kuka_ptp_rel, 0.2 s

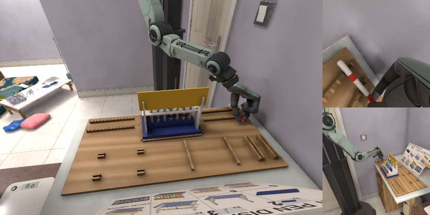R joints -101 24 63 19 -46 -68, -94 668 44, 22 41 -89, -88 47 0, 0, tips 20 43 148, 22 68 150, 8 52 86, -13 48 76. Torso joints 788. Base. Camera 453 913 489, -39 -68 -62, -86 51 -1

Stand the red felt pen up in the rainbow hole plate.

PTP_REL {A1 -1.18, A2 -2.55, A3 7.08, A4 -6.28, A5 -1.52, A6 4.31}
SET_middle({middle_x 0.0, middle_y 0.1, middle_z -3.5})
SET_ring({ring_x 0.0, ring_y 0.1, ring_z -2.5})
